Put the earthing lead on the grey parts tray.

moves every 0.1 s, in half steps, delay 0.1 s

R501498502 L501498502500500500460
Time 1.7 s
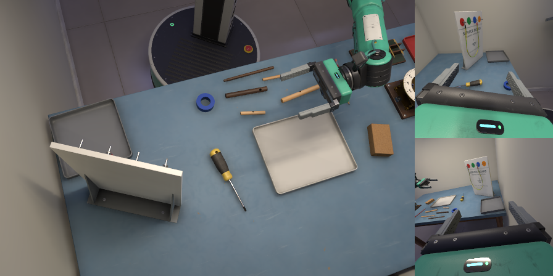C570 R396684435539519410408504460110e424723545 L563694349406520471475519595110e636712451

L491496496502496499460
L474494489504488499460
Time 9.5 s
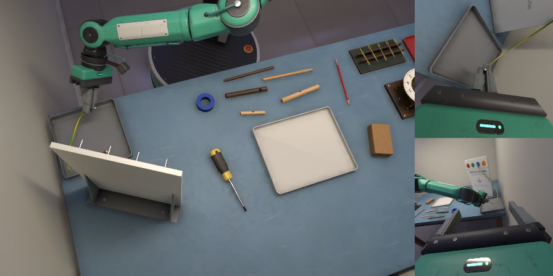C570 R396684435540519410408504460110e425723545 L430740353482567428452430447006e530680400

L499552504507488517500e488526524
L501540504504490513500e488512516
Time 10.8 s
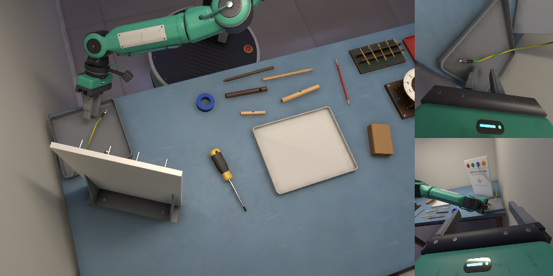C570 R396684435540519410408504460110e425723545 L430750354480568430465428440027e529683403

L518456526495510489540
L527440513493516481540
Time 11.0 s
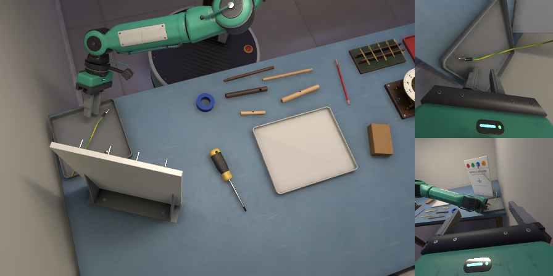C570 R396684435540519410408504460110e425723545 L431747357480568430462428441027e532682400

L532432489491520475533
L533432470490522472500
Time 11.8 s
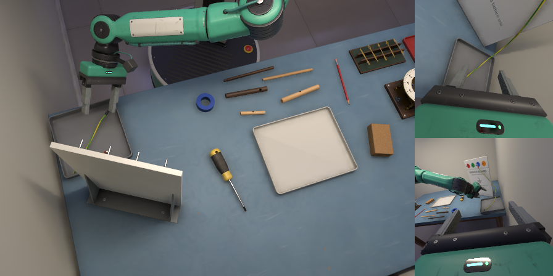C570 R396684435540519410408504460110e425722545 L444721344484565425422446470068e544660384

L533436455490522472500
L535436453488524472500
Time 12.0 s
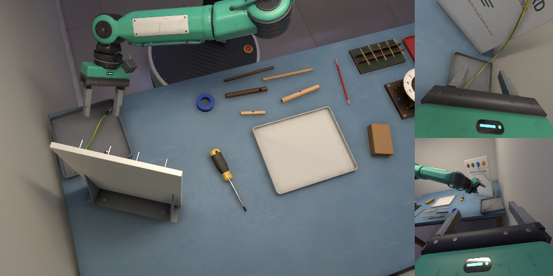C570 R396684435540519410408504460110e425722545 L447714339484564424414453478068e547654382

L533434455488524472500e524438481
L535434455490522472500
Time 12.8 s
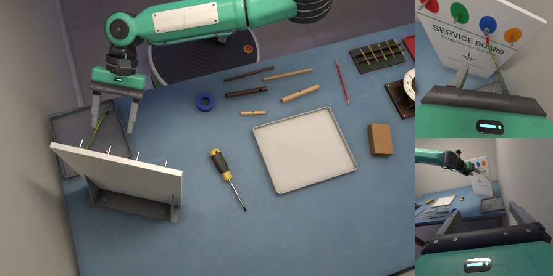C570 R396684435540519410408504460110e425723545 L461688320484558420401493515068e560631377

L514474484495508489500e506476500
L509486493
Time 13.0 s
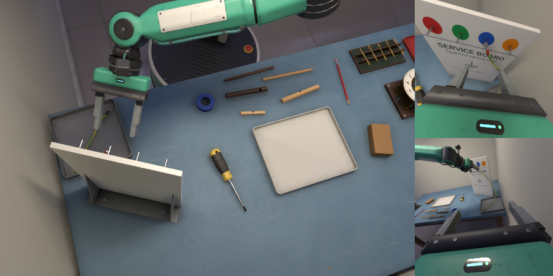C570 R396684435540519410408504460110e425722545 L463684317483557420402499520068e561628376

hold
hold
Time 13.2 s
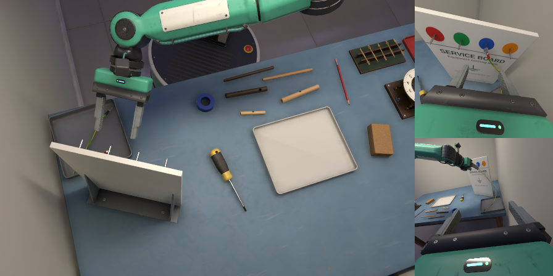C570 R396684435540519410408504460110e425722545 L463683317483557419402500520068e561627376

hold
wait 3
L504498501
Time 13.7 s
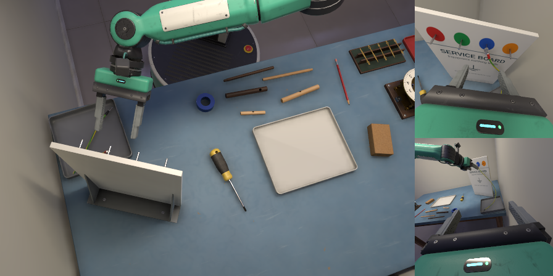C570 R396684435540519410408504460110e425722545 L463683317484557419402500520068e561627376

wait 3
L500502484
L497506466
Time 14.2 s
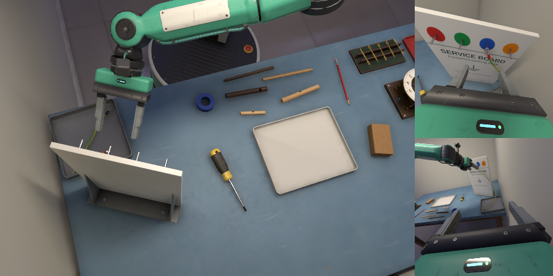C570 R396684435540519410408504460110e425722545 L463683317484557419402500520068e561628376

L495508460
L494508462
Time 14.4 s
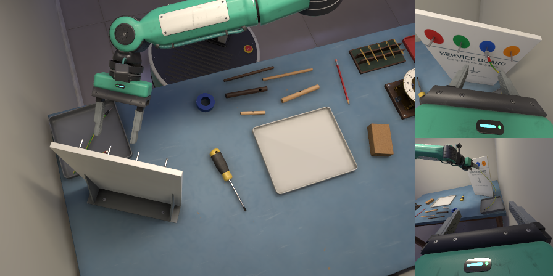C570 R396684435540519410408504460110e425722545 L462684312484557419402500520068e559629377

L495506466
L496504472
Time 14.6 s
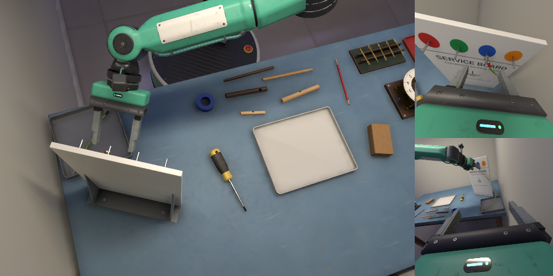C570 R396684435540519410408504460110e425722545 L461685308484557420402500520068e557631377

L500500484
hold
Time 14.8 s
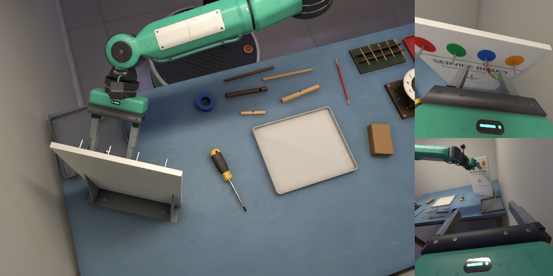C570 R396684435540519410408504460110e425722545 L461686305484557419402500520068e556632377

hold
L502498501500500500460
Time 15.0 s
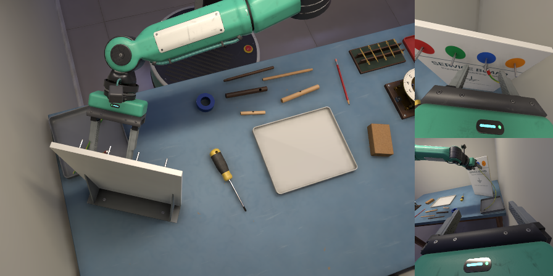C570 R396684435540519410408504460110e425722545 L461686305484557419402500520068e556632377

L502498501500500500460
L502498501500502500460
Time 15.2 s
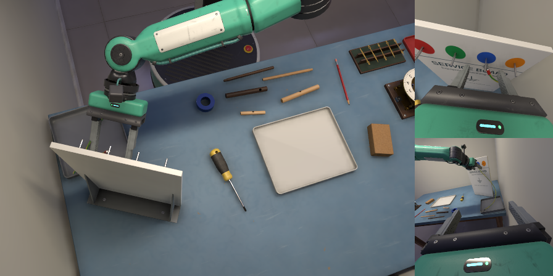C570 R396684435540519410408504460110e425722545 L461686305484557420402500520042e556632377

L503498503500500500468
hold
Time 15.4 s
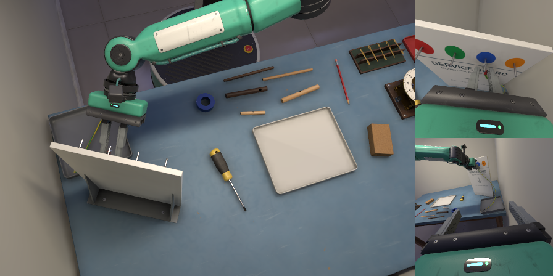C570 R396684435540519410408504460110e425722545 L461686305483557420402500521006e556632377

hold
hold
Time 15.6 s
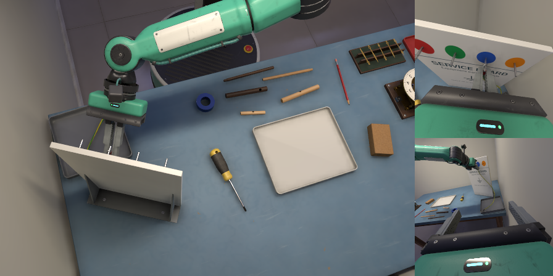C570 R396684435540519410408504460110e425722545 L461686305484557420402500520006e556632377

hold
hold
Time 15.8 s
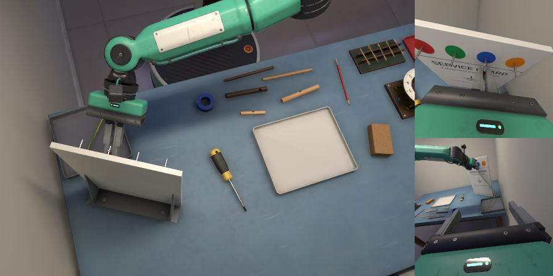C570 R396684435540519410408504460110e425722545 L461686305484557420402500520006e556632377

L506498515
L510496530
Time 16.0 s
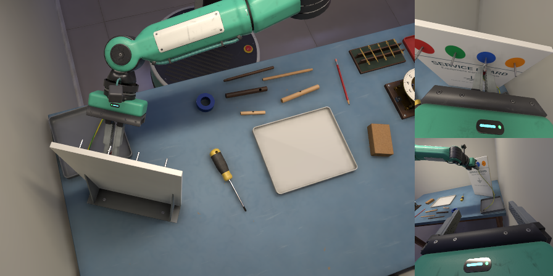C570 R396684435540519410408504460110e425722545 L461686305484557420402500520006e556631377

L511494540
L510494543e512488499
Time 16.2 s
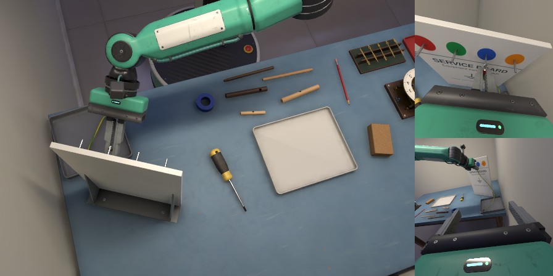C570 R396684435540519410408504460110e425722545 L462686309484557419402500520006e558631377

L501490548500504500500e508482500
L492484554500506500500
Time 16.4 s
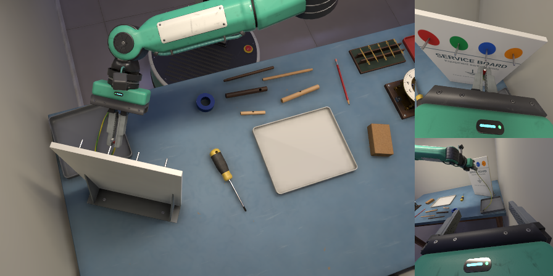C570 R396684435540519410408504460110e425722545 L462685313483557419402500520006e559629377

L480476572502510499500
L468468588500514500500
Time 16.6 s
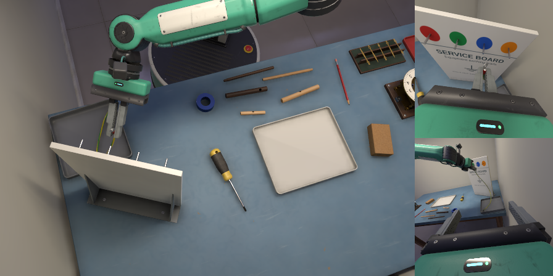C570 R396684435540519410408504460110e425723545 L461684319481557420403500523006e560627377

L461470598500518500500
L458482603500518500500e481486505
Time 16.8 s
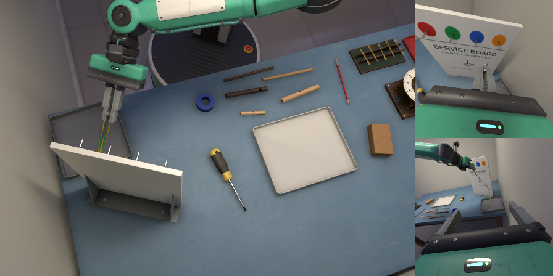C570 R396684435540519410408504460110e425723545 L457680329476557421404500529006e559625377

L461506598500514500500e471500506
L464532589500510500500e467512507
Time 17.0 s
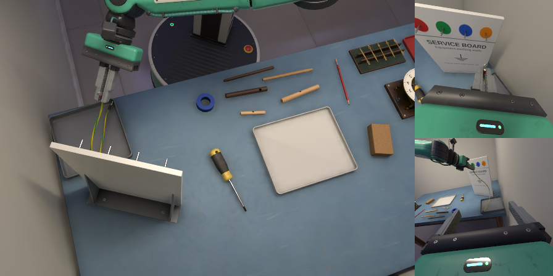C570 R396684435540519410408504460110e425722545 L452679340471557423406500535006e556624378

R502498501 L471556576500508500500
L477570567502506499500
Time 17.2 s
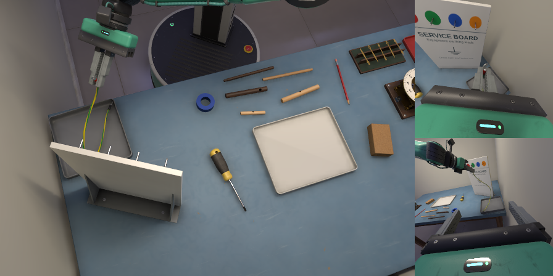C570 R396685435540519410408504460110e424723545 L448684349469557424408501538006e552627378

L481580553502504501500
Re499498498 L485586542501506502500e469554509
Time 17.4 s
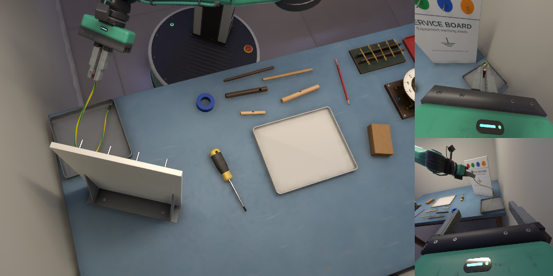C570 R396684435540519410408504460110e424723545 L445692355468557425408500540006e549632379

L489590526500510500500e479554508
L492590508500514500500e487552506
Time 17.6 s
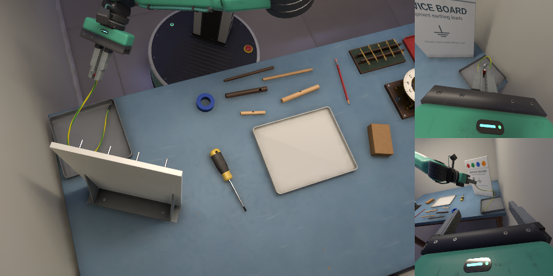C570 R396684435540519410408504460110e425722545 L443701359465557426409500542006e547638380

Re499502496 L495590489502516499500
L496584476502518499500
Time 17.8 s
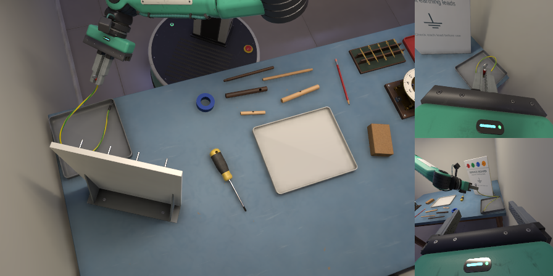C570 R396685435540519410408504460110e424723545 L442712359462558428412500547006e546643380

L499578467502518499500
L501580465502516499500
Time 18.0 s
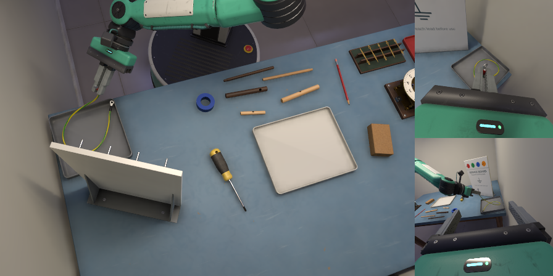C570 R396684435540519410408504460110e425723545 L442720356458558431415500552006e547648381

L496568457502512499500
L493560452502508499500e489536511
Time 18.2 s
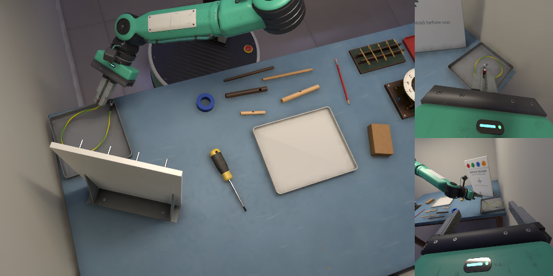C570 R396684435540519410408504460110e425723545 L441729351454559434418500557006e548653381

L490548449502502499500e477528515
L488540449504496499500e467526517
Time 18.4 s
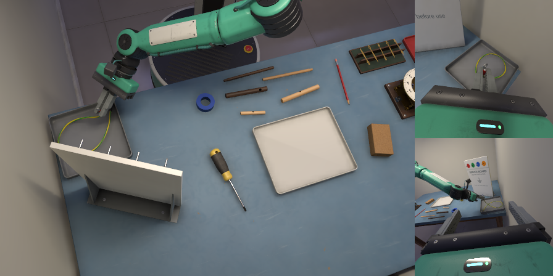C570 R396684435539519410408504460110e425722545 L440735346453560435419500559006e545656383

L487534446503494497500
L487532446503494497500
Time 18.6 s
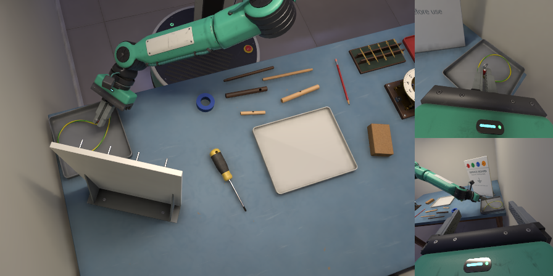C570 R396684435540519410408504460110e425723545 L438739340455561435418500557006e542659385

L489532445503494497500
L490532449503492497500
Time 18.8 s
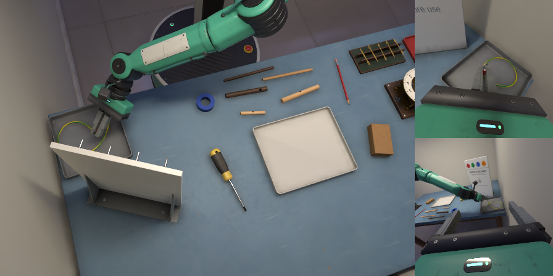C570 R396684435540519410408504460110e425723545 L437743334457563435417500555006e538662387

L497530468503484497500
L507524488506474498500
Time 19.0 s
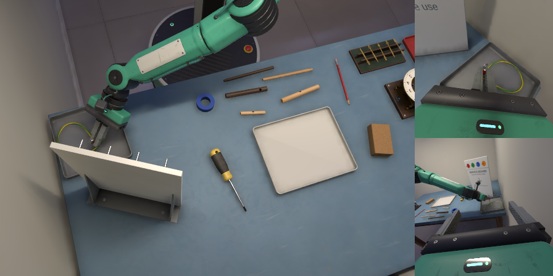C570 R396684435540519410408504460110e425723545 L436747329460564435415500553006e533665391

L517520508506468498500
L524518520505466496500
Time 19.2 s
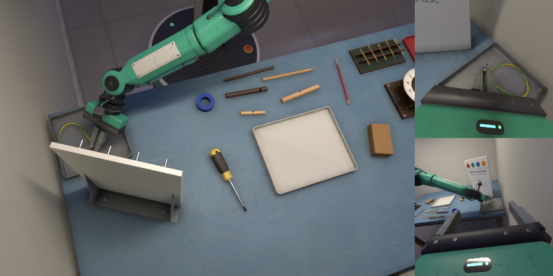C570 R396684435540519410408504460110e425723545 L436749328467566432410500543006e531668393

L523514523503470497500
L517512518503478497500e480506518
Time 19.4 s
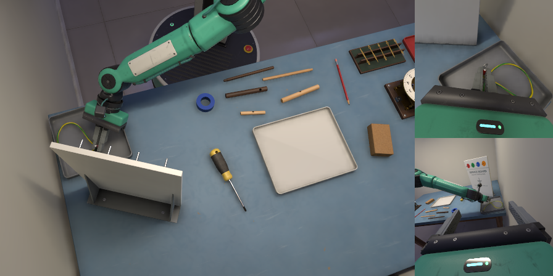C570 R396684435540519410408504460110e425723545 L439751330476567430405500532006e529669395

L511508511
hold
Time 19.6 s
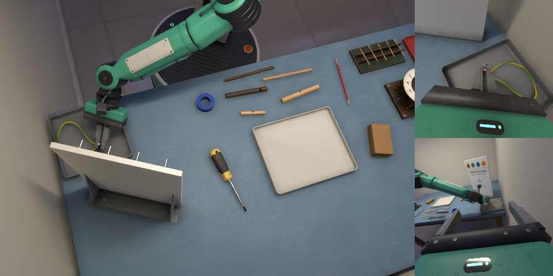C570 R396684435540519410408504460110e425723545 L440752331481567429403500526006e527669396

hold
hold
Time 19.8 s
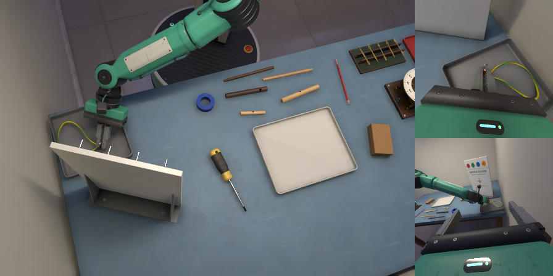C570 R396684435540519410408504460110e425723545 L440752332481568429403500526006e527669396

L504502505502500499540
L504500505502500499540
L503500503500500500540
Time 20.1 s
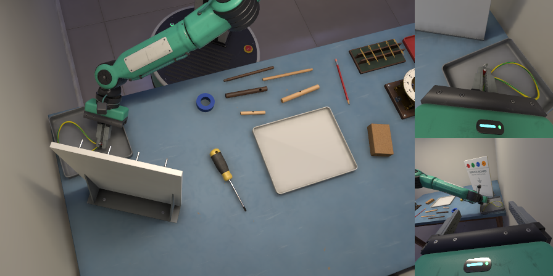C570 R396684435540519410408504460110e425723545 L440753332481568429403500525016e527669396

L502498501500500500539
L502498501
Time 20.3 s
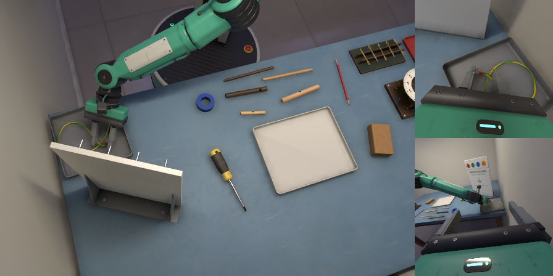C570 R396684435540519410408504460110e425723545 L440753332482568429403500525046e527669396

hold
hold
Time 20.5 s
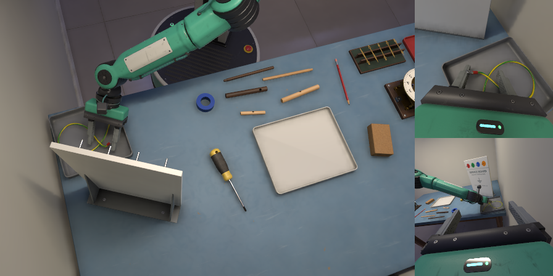C570 R396684435540519410408504460110e425723545 L440753332482568429403500525066e527669396

hold
L503486503
